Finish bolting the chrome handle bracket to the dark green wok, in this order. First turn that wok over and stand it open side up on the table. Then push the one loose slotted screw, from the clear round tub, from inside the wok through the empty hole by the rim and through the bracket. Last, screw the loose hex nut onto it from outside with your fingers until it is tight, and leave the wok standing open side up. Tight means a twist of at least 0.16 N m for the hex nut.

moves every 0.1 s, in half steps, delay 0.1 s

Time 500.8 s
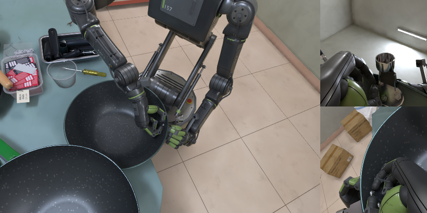C557 R530667335586550494471539412005t518531606i519559608m507544567r490541561l478540554e450621420 L529668334412453510472567568000t517465606i519444608m506455563r490457556l478458551e599680400

R498498501 Lt500502500i500498500
Rt499500500 Lt500503500i500497500
Rt500501498i501497498m500501499r500500499 Li500497500
R500498503i501496498m500500497r500500497l500500498 Lt500501500i499497500m500501505r500502504l501502502
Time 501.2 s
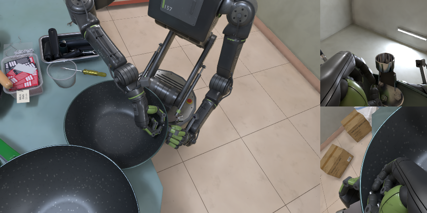C557 R530667335586550494471539412000t517535606i519557608m506543574r490540566l479539559e450621420 L529668334412453510472567568004t517467606i519441608m506455563r490457556l478458551e599680400

Rt501500500i500499500m500500501r499500500l500500501 Lm500500506r500501504l500501503
Rt500502500i500498500m501500500r500500499l500500499 Lm500500506r500502507l501502506
Ri500498499m500500498r500501498l500501498 Lm500500506r500500504l500500504
Rt500503499r500500497 Lr500500503l500500502
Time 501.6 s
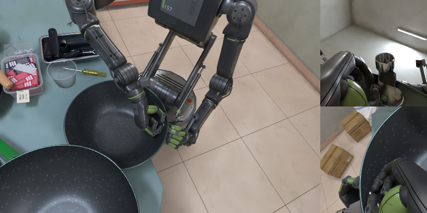C557 R530667335586550494471539412000t518535606i519556608m507543573r490540565l479539558e449621420 L528668334412453510472567568004t517467606i518439608m506456569r490459562l479460556e599680400

Ri500497499m500500497r500500497l501500498 Lm500501503r500500502l500500502
Rm500500497r500500497l500501498 L498498501m500500502r500500502
Rm500500497l500501498 Lr500500502
Rr500501498l500501498 Ll501500501
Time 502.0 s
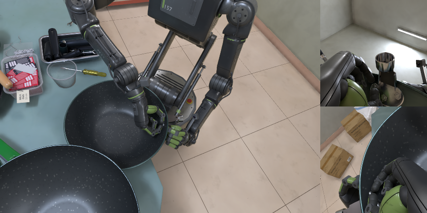C557 R529667335586550494471539412000t518536606i519555608m506543568r490540561l479540555e449621420 L528668334412453510472567568004t517467606i518439608m506457573r490459564l478460558e599680400

L498496504r500501501
Lr500501501
Rm500501499 Ll500501501
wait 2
Ri500498499m500500501l500499501 Lt500496500i500505500
hold
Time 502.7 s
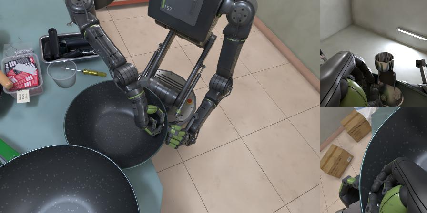C557 R529667335586550494471539412000t518536606i519555608m506544566r490541559l478541554e449621420 L528667334412453510472567568004t517467606i518439608m506457574r490460566l479461560e599680400

Rr500500501 Lt500496500
Lt500500499i500501499
R501500502r500501500 Lt501499498i501502498m500500498r500500497l501499498
Rl501501499 Lt501499499m500500497l501500497
Rm500500499 Lt500498499i500502499m500500497r500500497l501500497
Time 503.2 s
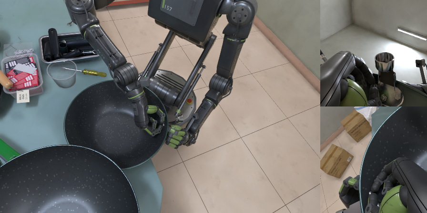C557 R530667335586550494471539412000t518536606i519555608m506544567r490541560l478540555e449621420 L528668334412453510472567568000t517465605i519443607m506457573r490460565l479461559e599680400

Rr500500499 Lt500498500i500502500m500500497r500500497l500500497
Lm500500497r500500497
Lm500500497l500499498
Lm500500497r500499498
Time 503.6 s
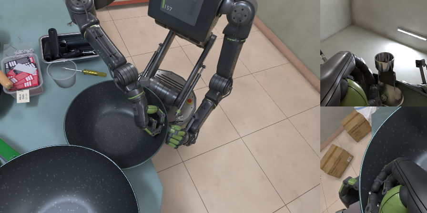C557 R529667335586550494471539412000t518536606i519555608m506544566r490542559l479541554e449621420 L528668334412453510472567568000t517464605i519443607m506457569r490460561l479461555e599680400

Li500503499m500499498l500499499
hold
hold
hold
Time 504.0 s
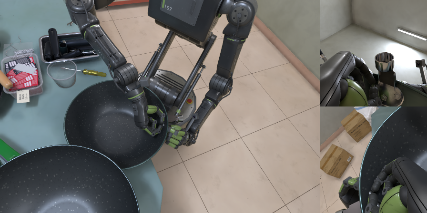C557 R529667335586550494471539412000t518536606i519555608m506544566r490542559l479541554e449621420 L528668334412453510472567568000t517464606i519443607m506456566r490459559l478460554e599680400

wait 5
Lt500499499i500500499m500500501r500500501l500500501
Lt500502500i500496500m500500502r500500502l500500502
Lt500503500i500495500m500500503r500500503
Lt501503500m500500503l500500502
Lm500500503r500500502l501501502
